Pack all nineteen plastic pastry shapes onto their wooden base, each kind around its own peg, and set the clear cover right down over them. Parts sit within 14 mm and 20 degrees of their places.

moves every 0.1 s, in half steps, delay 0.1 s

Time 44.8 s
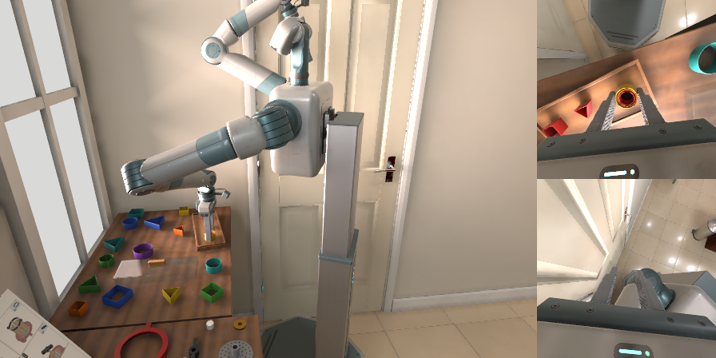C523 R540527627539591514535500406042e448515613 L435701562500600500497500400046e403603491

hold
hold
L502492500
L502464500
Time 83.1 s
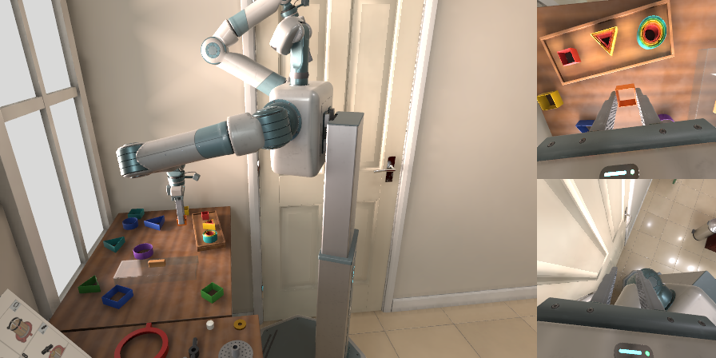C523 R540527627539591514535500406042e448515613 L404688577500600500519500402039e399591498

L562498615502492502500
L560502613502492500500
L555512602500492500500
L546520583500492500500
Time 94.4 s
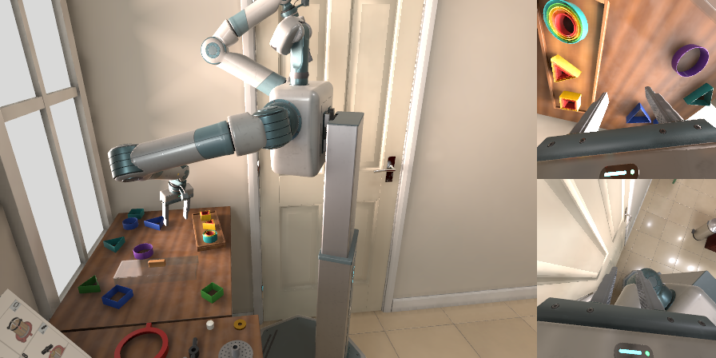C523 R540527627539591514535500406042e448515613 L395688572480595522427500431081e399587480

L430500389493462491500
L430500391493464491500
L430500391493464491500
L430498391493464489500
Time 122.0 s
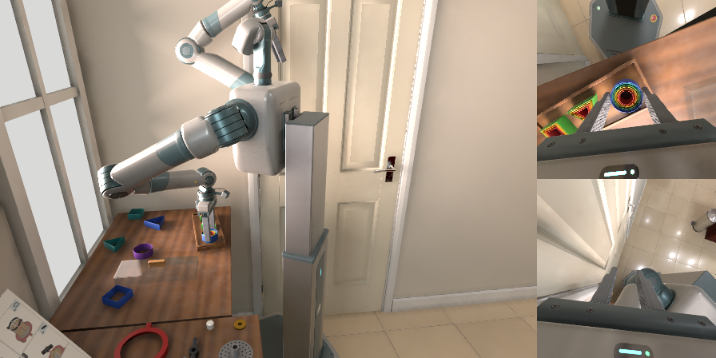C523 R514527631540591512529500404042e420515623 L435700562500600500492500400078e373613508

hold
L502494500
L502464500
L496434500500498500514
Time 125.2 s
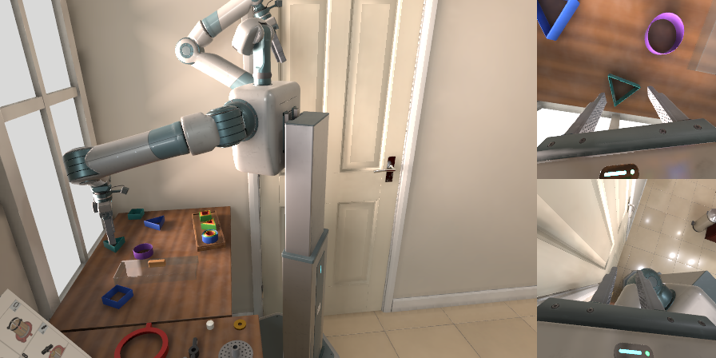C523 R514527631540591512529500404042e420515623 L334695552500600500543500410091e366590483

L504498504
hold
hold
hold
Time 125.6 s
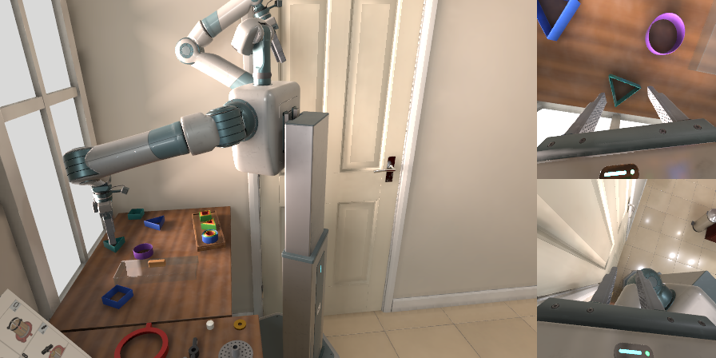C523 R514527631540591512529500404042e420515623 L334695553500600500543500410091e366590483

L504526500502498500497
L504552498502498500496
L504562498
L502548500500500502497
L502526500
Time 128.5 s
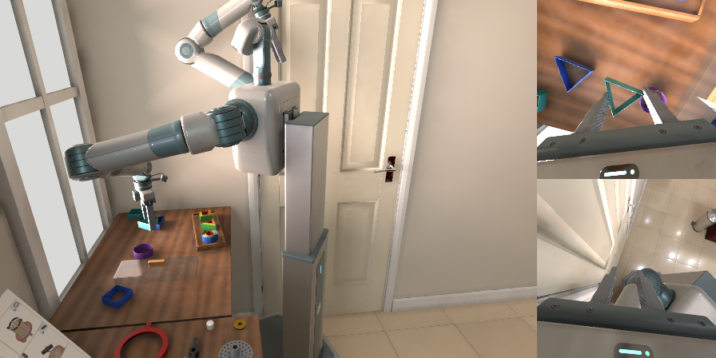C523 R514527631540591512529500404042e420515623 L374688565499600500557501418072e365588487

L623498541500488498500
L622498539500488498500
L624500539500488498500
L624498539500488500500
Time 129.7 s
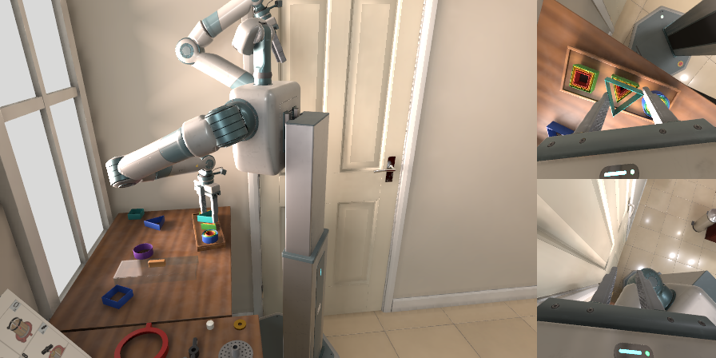C523 R514527631540591512529500404042e420515623 L432691584500600500572500431072e375611524

hold
hold
hold
hold
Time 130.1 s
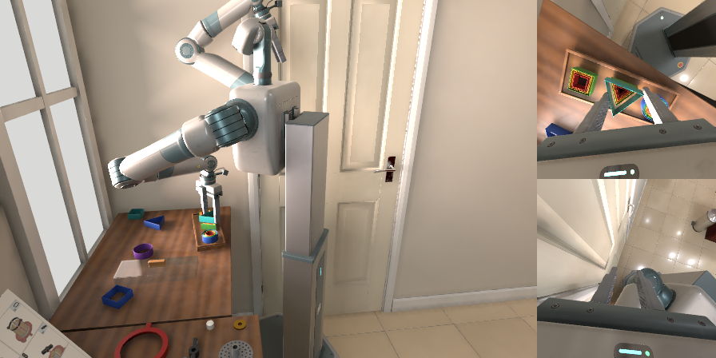C523 R514527631540591512529500404042e420515623 L433691584500600500572500431072e375611525

hold
L500500496
hold
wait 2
L502498500
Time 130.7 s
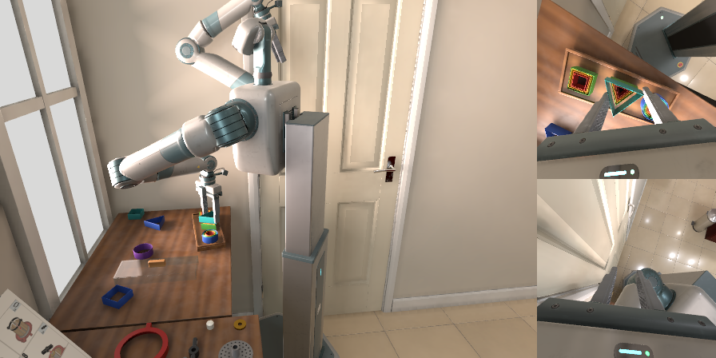C523 R514527631540591512529500404042e420515623 L433691584500600500572500431072e375611524

hold
L502500500
L502502500500498500500
L502510500
L502518500
L502528498
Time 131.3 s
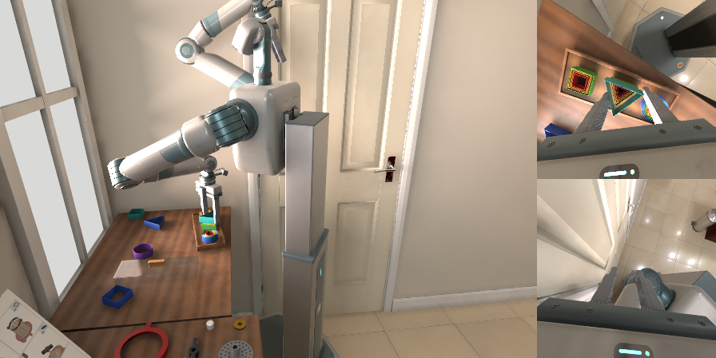C523 R514527631540591512529500404042e420515623 L433692584500600500573500431072e375612524

L502536498
L502538498
L502534498
L500522500500500500511
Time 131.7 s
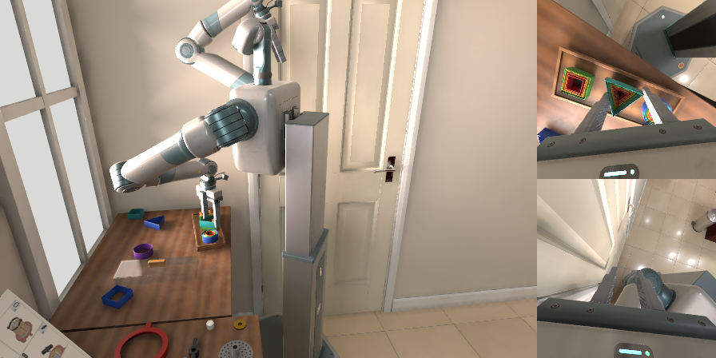C523 R514527631540591512529500404042e420515623 L433698584500600500573500431072e377615523

hold
L502502500
hold
L502480498
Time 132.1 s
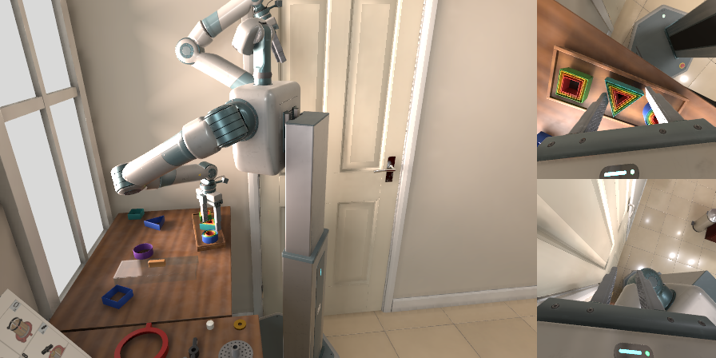C523 R514527631540591512529500404042e420515623 L433701584500600500573500431083e378617523

L502446498
L481426507502496500500
L446430520504486496500e469444482
L411452534506478494497
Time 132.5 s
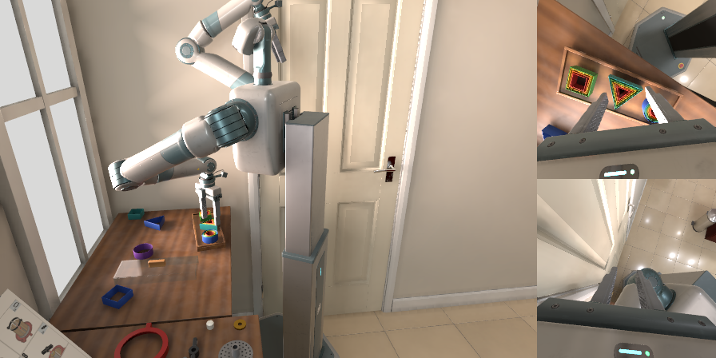C523 R514527631540591512529500404042e420515623 L431692585500600501574500432083e376613523

L389474542506474494500
L380488546508474495500
L378494548508472495500
L378496548510472495500
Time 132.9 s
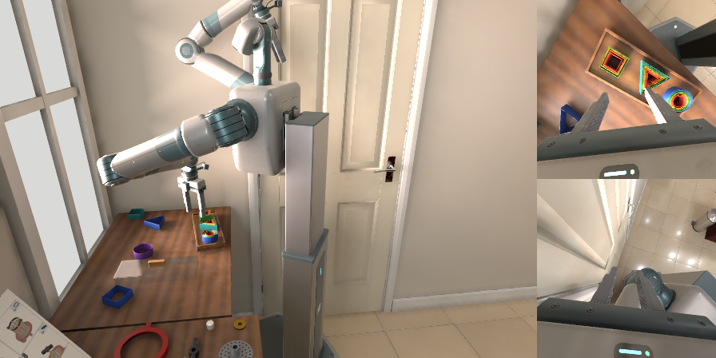C523 R514527631540591512529500404042e420516623 L412688592504600505583500444080e371605517

L378498548510472497500
L376498547510472497500
L376498547510472497500
L376498547510474499500
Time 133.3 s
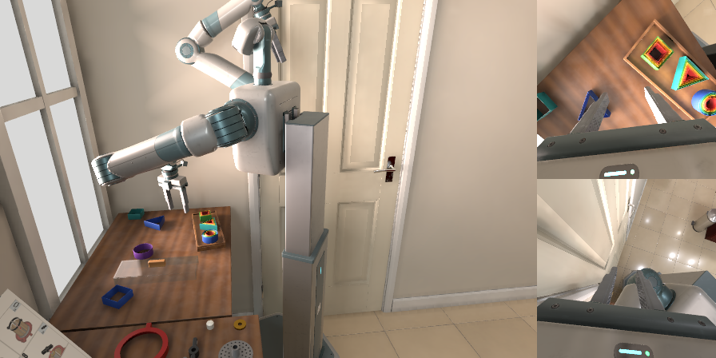C523 R514527631539591512529500404042e420515623 L390688601506599511591499459080e369603513

L378498548510474499500e499492514
L378498550512474499500
L376496549512472501500
L376496549512472501500
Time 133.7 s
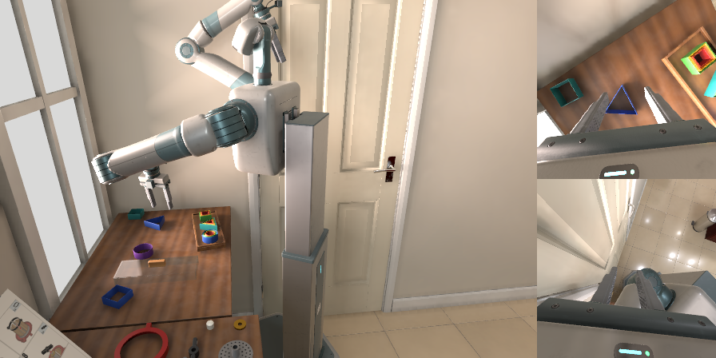C523 R514527631539591512529500404042e420515623 L368688609506598517597499475080e369602514

L376498547510472501500
L376500549510472501500
L378506548510472501500
L391518544510474503500
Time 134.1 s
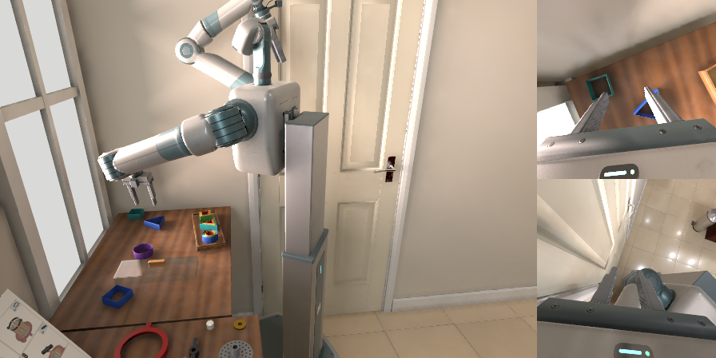C523 R514527631539591512529500404042e420515623 L346688618503597524600499491080e371602522

L411536536510476503500
L442540524508482505500
L473528510
hold
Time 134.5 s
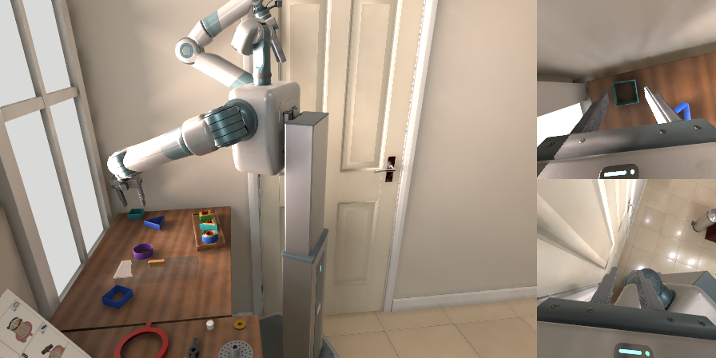C523 R514528631540591512530500404042e420515623 L331694624500596529600499505080e376605534

hold
hold
hold
L502498500
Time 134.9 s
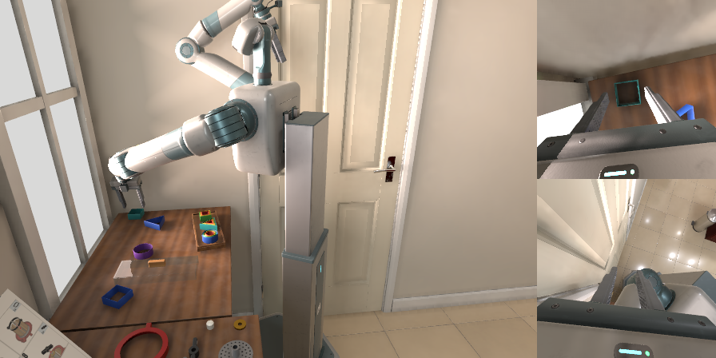C523 R514527631539591512529500404042e420515623 L331694624498596529600500505080e376606535

L502502500
L504526502
L506552502500502500500
L506560500
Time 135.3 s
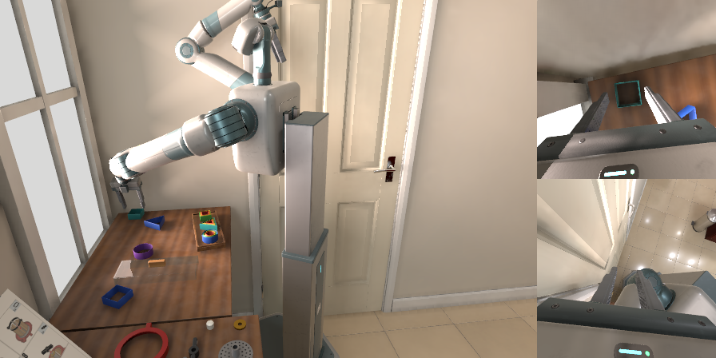C523 R514527631540591512529500404042e420515623 L330697625498596529600500505080e377606536

L506550500
L502526498
L504512498
hold
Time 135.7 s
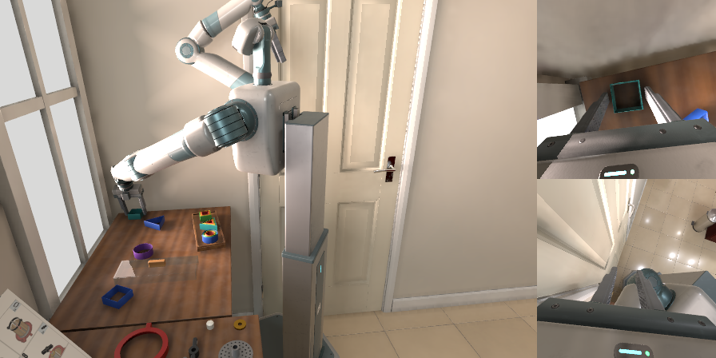C523 R514528631540591512529500404042e420515623 L331705625499596529600500504080e382611542

L504496498500500500478
hold
hold
hold
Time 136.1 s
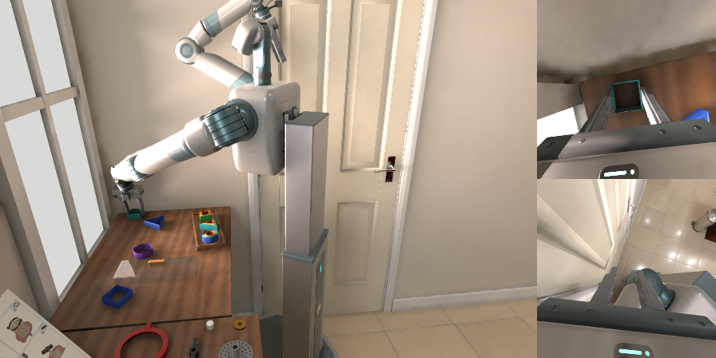C523 R514527631539591512529500404042e420515623 L331706625499596529600500504060e382611543

L504490498
L504460498500500502497
L506426496500502502497
L525408492500516500497
L551414488500530498500
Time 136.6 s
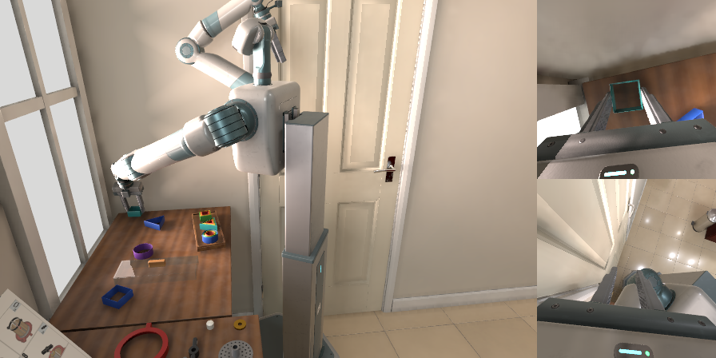C523 R514528631540591512529500404042e420515623 L331700625498596529600501504060e379608539

L581438484500540498500
L599462483500544498500
L612482480500544498500
L616492480500546498500
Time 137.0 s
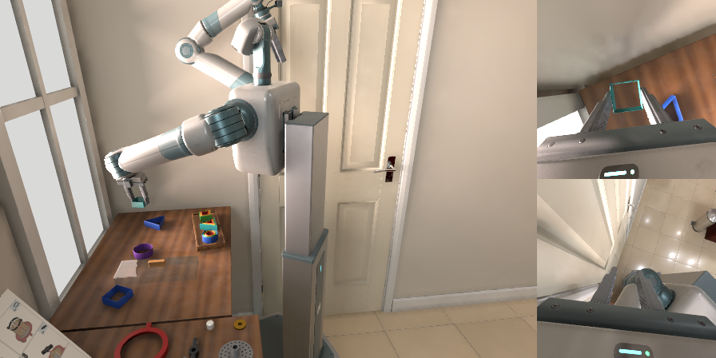C523 R514527631540591512529500404042e420515623 L342688623504596529599501484060e373604527

L616498478500546498500
L616500480500546498500
L616500480500546498500
L616500478500546498500
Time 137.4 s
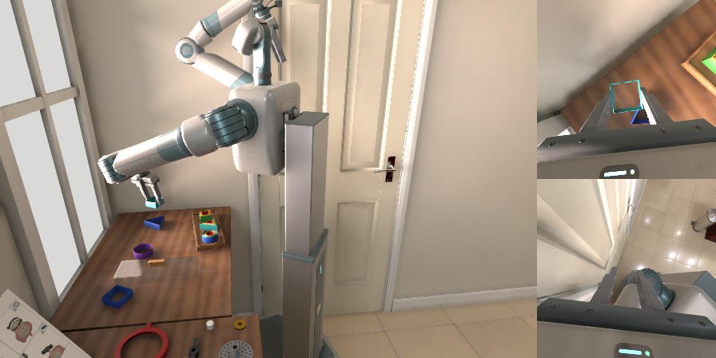C523 R514527631540591512529500404042e420515623 L361687620511596527591501458060e371604520

L616500478498544498500
L616498480498544498500
L614498480498544498500
L614500478500546498500
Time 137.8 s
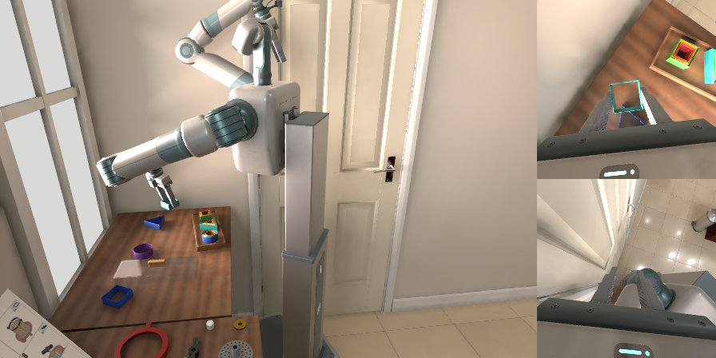C523 R514527631540591512529500404042e420515623 L381687616518596523576501435060e371606517

L614498478500544498500
L614498478500544498500
L612500478498544500500
L610504480500544500500
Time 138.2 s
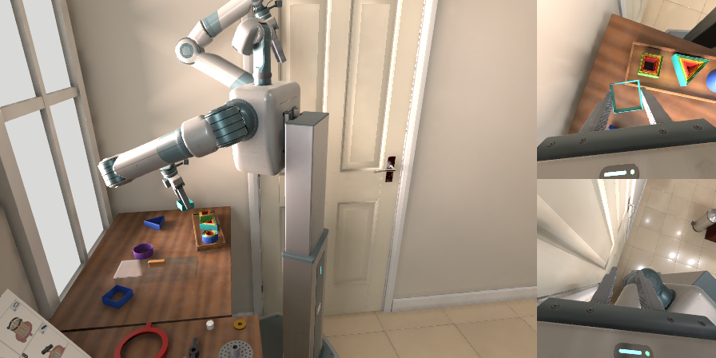C523 R514527631540591512529500404042e420515623 L401688612524596517556501417060e372607518

L600514481500542500500
L585520482500538498500
L557516488498524498500
hold
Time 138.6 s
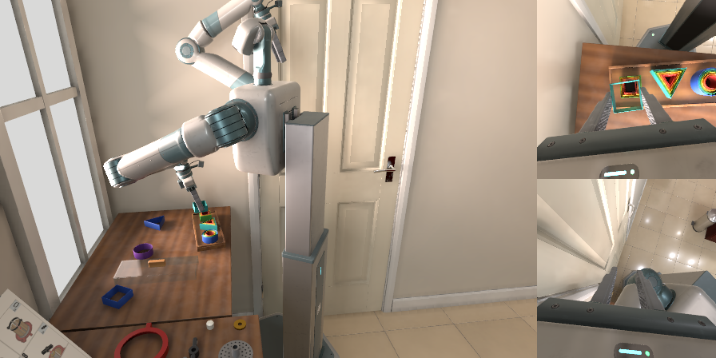C523 R514527631540591512529500404042e420515623 L418690609527596510533501406060e374610523

L508500497
L502500498500502500500
hold
hold
